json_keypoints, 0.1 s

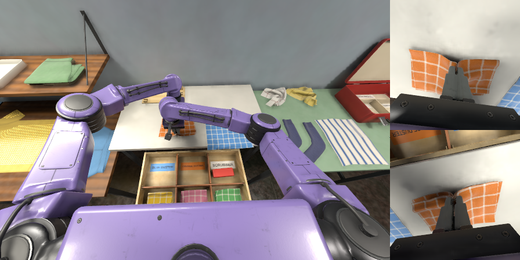R 482 85 163, 13 0 -99, -1 100 0, 8. L 570 84 163, -13 0 -99, 1 -100 0, 3. Base. Camera 120 -2 749, 53 -2 -85, -3 -100 0
{"right": {"points": [466.1, 84.1, 281.6, 482.0, 70.6, 162.6, 481.8, 98.6, 162.7]}, "left": {"points": [585.3, 83.9, 281.9, 570.1, 72.5, 162.9, 570.0, 95.4, 162.9]}, "base": [0.0, 0.0, 0.000]}

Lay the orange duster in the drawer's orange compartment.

{"right": {"points": [465.3, 84.4, 319.5, 481.2, 71.8, 200.5, 481.0, 97.7, 200.5]}, "left": {"points": [584.8, 84.0, 318.7, 569.3, 74.1, 199.7, 569.2, 94.1, 199.7]}}
